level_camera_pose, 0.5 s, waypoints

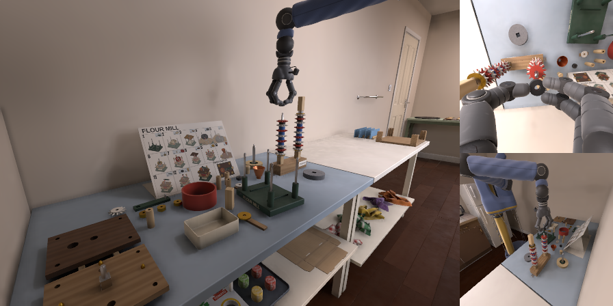R 250 31 1031, 0 100 0, -88 0 -48, 19, tips 0 -22 159, 15 20 161, -15 19 160. Base. Camera 376, 0 25 97, 100 1 0
R563508508500600500412500452019t500500500i500500500m500500500 B500500500

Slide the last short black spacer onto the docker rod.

R563512507497599486412490453016t500502499i500496499m500499499
